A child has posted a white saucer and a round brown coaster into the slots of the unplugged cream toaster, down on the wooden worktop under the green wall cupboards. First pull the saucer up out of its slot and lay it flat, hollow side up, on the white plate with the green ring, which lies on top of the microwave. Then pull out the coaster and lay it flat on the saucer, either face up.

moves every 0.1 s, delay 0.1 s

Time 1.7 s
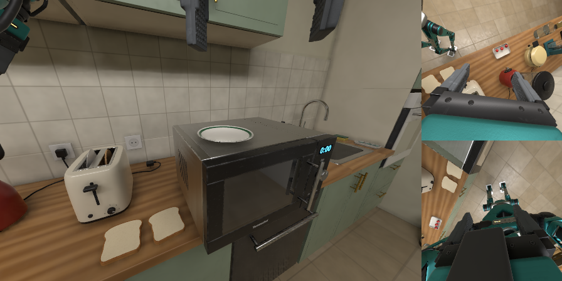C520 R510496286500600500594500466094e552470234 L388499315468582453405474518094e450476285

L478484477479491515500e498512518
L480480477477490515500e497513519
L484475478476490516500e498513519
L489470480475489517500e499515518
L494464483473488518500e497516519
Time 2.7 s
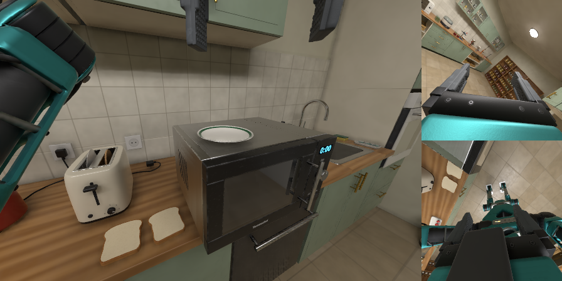C520 R510496286500600500594500466094e552470234 L378465298481482404426438526094e445492305

L512463520467482517500e480523514
L514468529466481517500e478523512
L515475539464479517500e476523510
L515483549463478517500e475525509
L514494557463477518500e475526506
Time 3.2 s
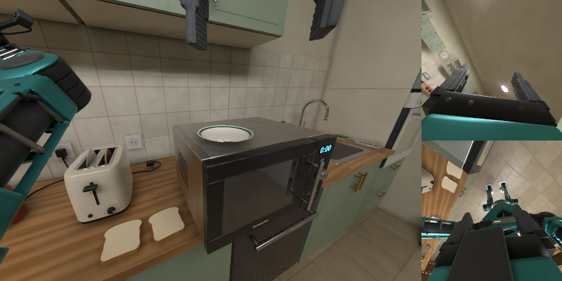C520 R510495286500600500594500466094e552470234 L386448314528428437434438542094e434504312

L513507565462476518500e474525504
L508520570461475519500e474525501
L501534571460474520500e473525499
L492546565461471523500e471523495
L483542545470469525500e471516489
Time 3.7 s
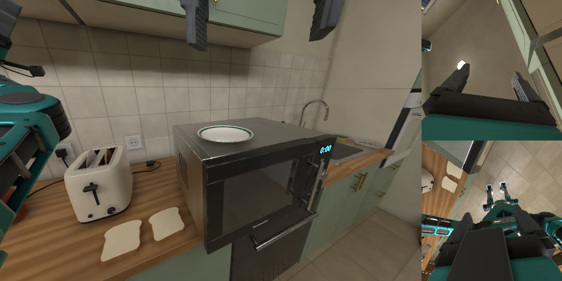C520 R510496286500600500594500466094e552470234 L391458351568429519432449552094e419518313

L481520514485471524500e476505488
L486495490499476522500e482498488
L492483480506481521500e485494488
L495482480507483521500e485494487
L496484481507484521500e486495487
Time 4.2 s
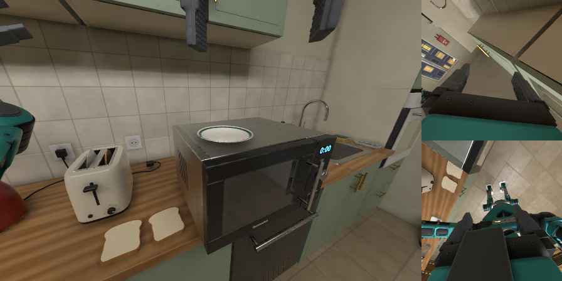C520 R510496286500600500594500466094e552470234 L383462353570464562438427528094e407521307

L498486483507485521500e487496488
L500489486506486522500e487497488
L501493489504487522500e487498488
L501497492503488521500e488498489
L502500495502490521500e488500488
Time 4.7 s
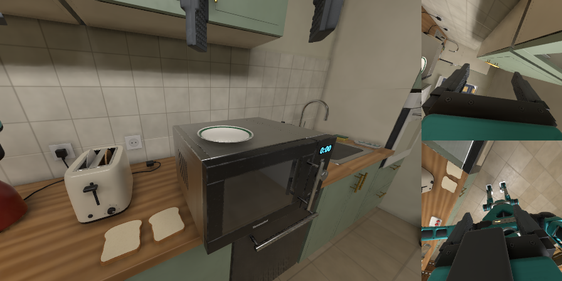C520 R510496286500600500594500466094e552470234 L383456345561485578470405506094e399519300

L503503497501491522500e488501487
L502506499500491521500e489501489
L502509502499493520500e490503489
L502512505498494520500e489503489
L500516506497495519500e490503490
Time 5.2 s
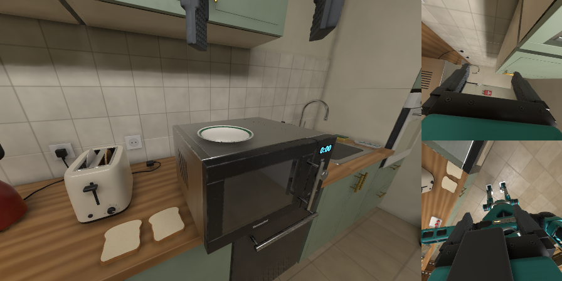C520 R510496286500600500594500466094e552470234 L384459345549508587510401504094e393519294

L500519507496496519500e491505490
L500522509495497518500e491506490
L499525510494498517500e491506490
L498527510493499516500e492506491
L498529509493500515500e492507491
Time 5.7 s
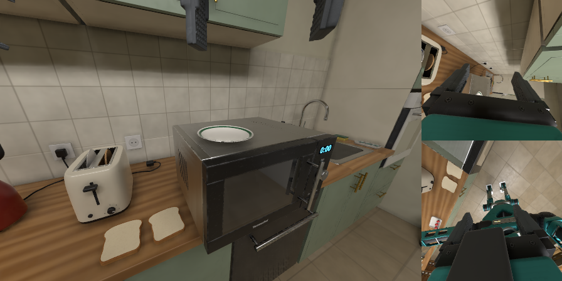C520 R510495286500600500594500466094e552470234 L384471349536531588543411514094e388522288

L498531509493501514500e492507492
L497532510492502512500e494508493
L497533510492503511500e494508492
L497535508492503511500e494508493
L497536507491503510500e495509494
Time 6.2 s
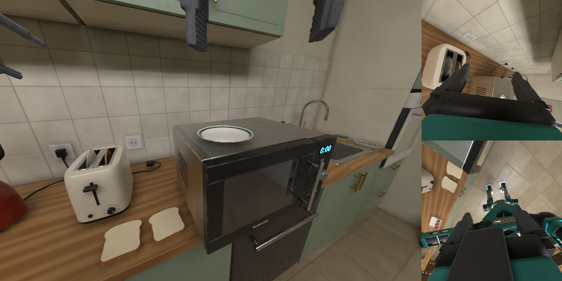C520 R510496286500600500594500466094e552470234 L382489355528551581564427524094e384526284

L498536507491504509500e495507493
L498536506492505508500
L498535504492505507500
L499535504492505506500
L499534503492505505500
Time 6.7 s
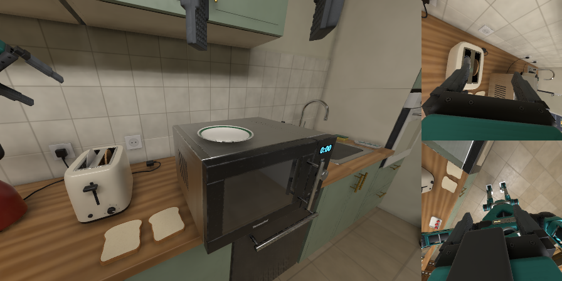C520 R510495286500600500594500466094e552470234 L381509358525568569577442529094e381531281

L499533502492504504500
L500531501493504504500
L500530500494505503500
L501528499494505502500
L501525499494504502500
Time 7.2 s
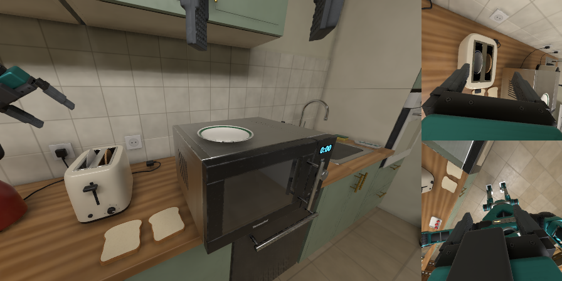C520 R510495286500600500594500466094e552470234 L381526359526578557583452529094e380536278

L501523499495504502500
L501521499495504502500
L501519498496503501500
L501517498496503501500
L501514498497503501500
